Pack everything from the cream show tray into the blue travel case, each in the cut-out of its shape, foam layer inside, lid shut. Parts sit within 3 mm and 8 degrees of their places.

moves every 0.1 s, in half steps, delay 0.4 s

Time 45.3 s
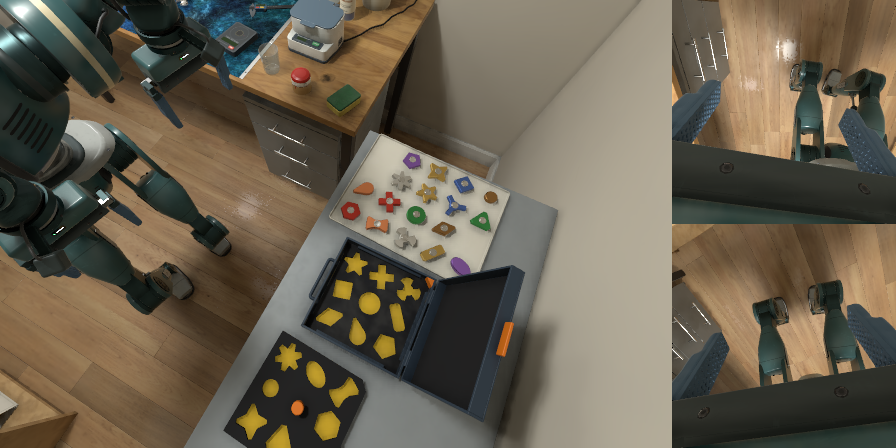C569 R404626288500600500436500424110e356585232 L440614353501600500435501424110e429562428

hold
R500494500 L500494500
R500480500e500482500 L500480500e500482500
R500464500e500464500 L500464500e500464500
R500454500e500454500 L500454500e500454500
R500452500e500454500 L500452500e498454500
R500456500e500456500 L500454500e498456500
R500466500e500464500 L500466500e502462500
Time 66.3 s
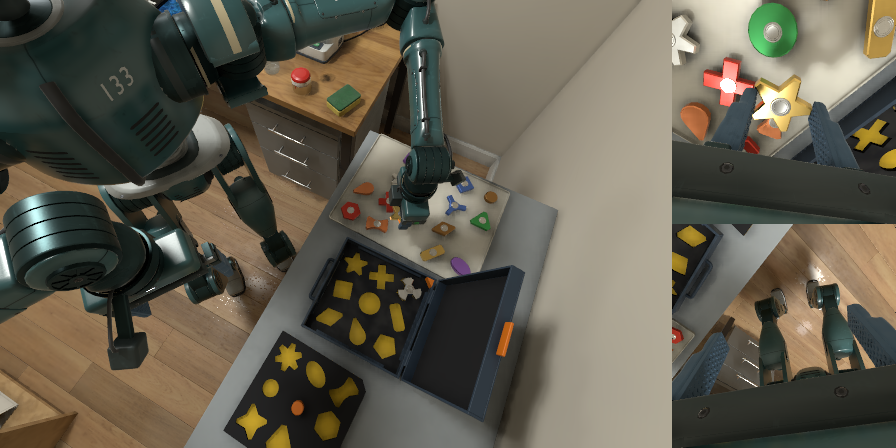C569 R448611268500600500412500453110e382570233 L540666316501600499504498400049e533587390

L434504436500472500500
L451516452500478500500
L472524471498486500500
L489516487
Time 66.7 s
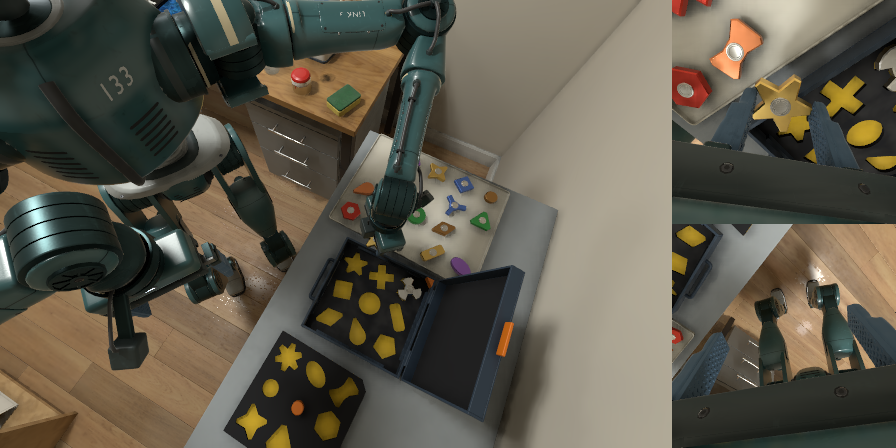C569 R448611268500600500412500453110e382570233 L524666300501600498526498403049e537588374

L497504497
L500500500500500502500
hold
L500498500
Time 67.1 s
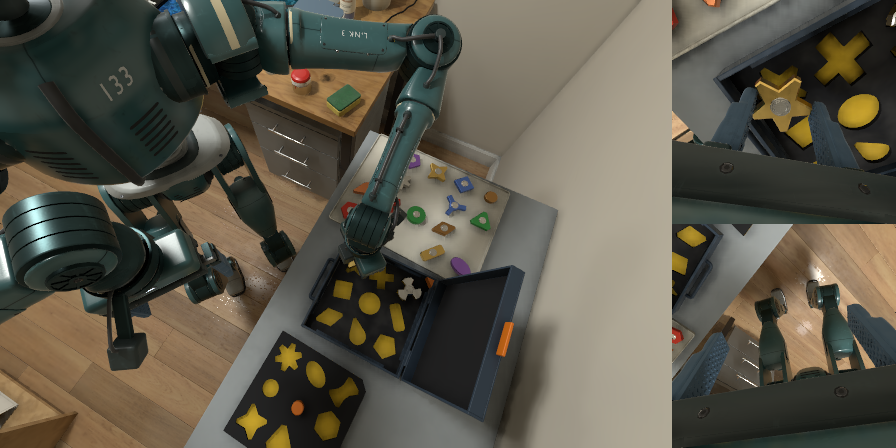C569 R448611268500600500412500453110e382570233 L515670291501600498539498408049e539591360

L500500500
L500514500
L500530500
L500530500
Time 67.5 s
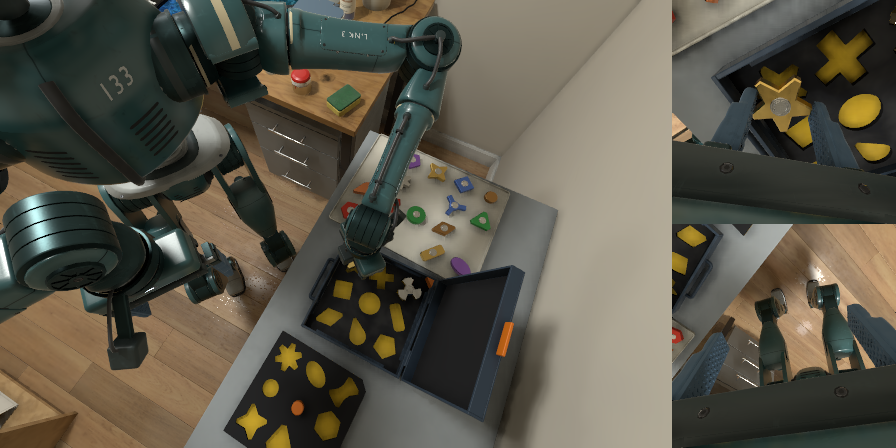C569 R448611268500600500412500453110e382570233 L515670291500600498539498408049e539591360

L498520500
L500514500
L500512500
L500506500
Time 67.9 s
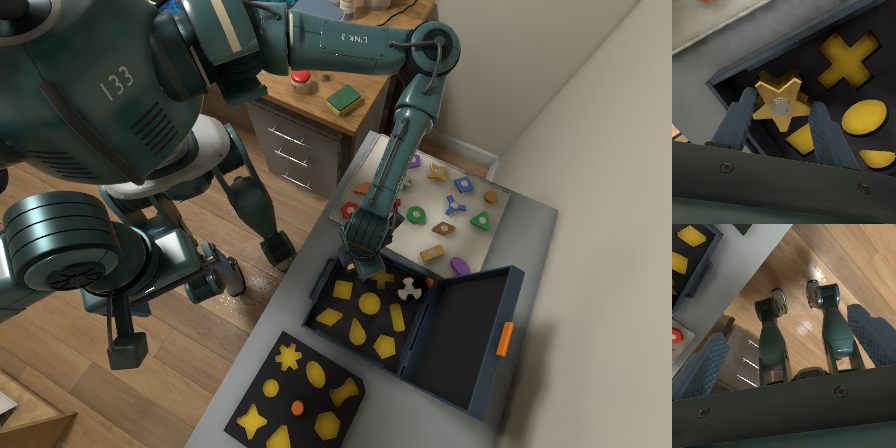C569 R448611268500600500412500453110e382570233 L515675291500600498539498408049e538592359

hold
hold
L500500500500500498510
L500500500500500498504
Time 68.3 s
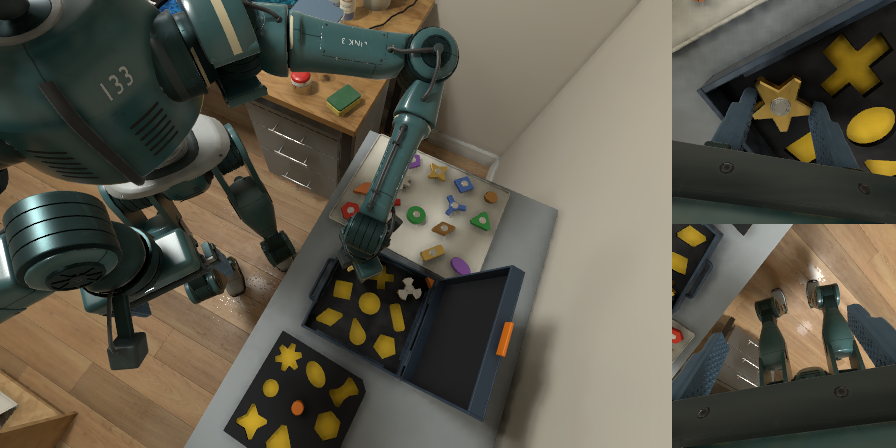C569 R448611268500600500412500453110e382570233 L514678291500600498539498408049e538594358

hold
hold
L502484502
L505456507e502478517
L516448528500502500500e503470544
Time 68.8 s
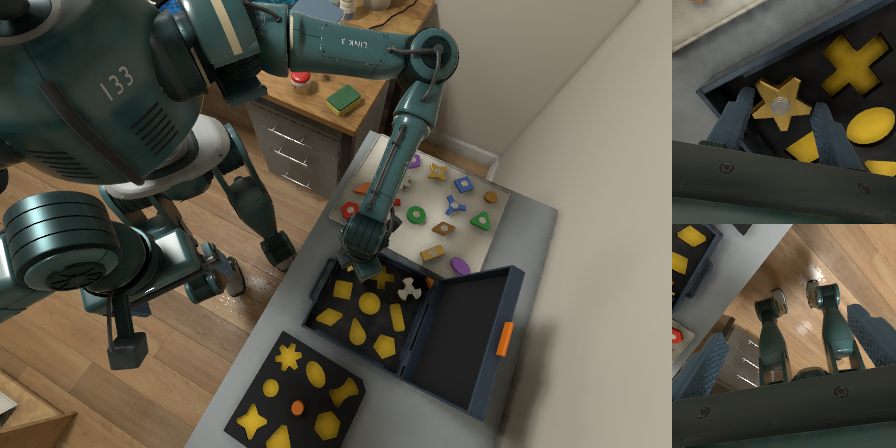C569 R448611268500600500412500453110e382570233 L514678291501600498539498408053e538594357

L532462560500504502500
L543480583
L546492588500502500500
L547500591500504500500
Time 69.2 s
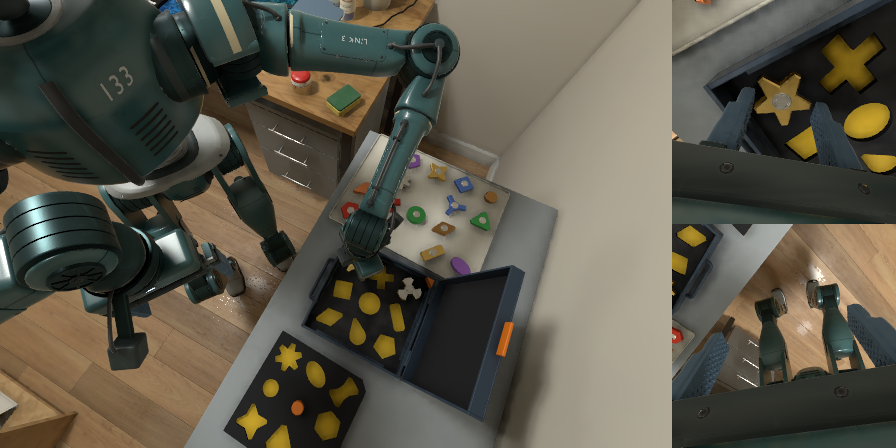C569 R448611268500600500412500453110e382570233 L515673292501600498539497408053e539592359

L547502591502504500500
L548500589502504500500
L548500589
L549500591500502500500
